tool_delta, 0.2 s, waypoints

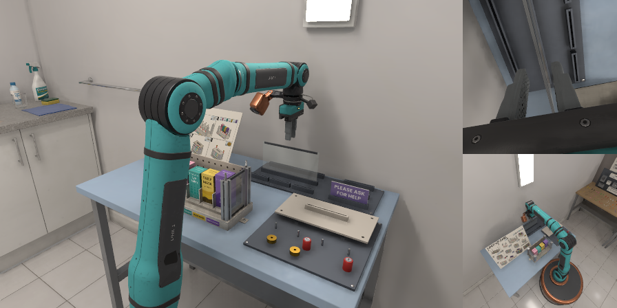R 217 372 1113, 0 100 0, -57 0 -82, 28. Base. Camera 1377, 0 37 93, 100 1 0

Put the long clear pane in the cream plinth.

R499500515 B500500500
